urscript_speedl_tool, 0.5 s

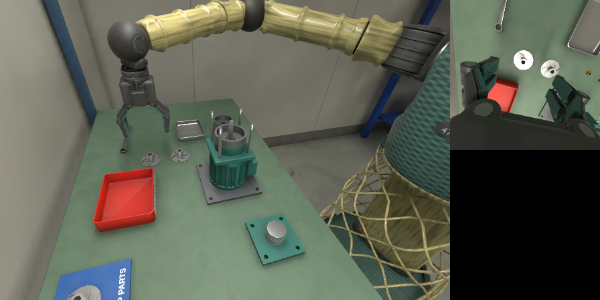R -213 349 540, 0 100 0, 96 0 29, 98. Camera 1234, 3 61 79, 100 -5 0

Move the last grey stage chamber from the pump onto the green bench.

speedl(in_tool([-0.073, 0.108, -0.198, 0.00, 0.00, 0.00]), a=5)
rq_move(32)
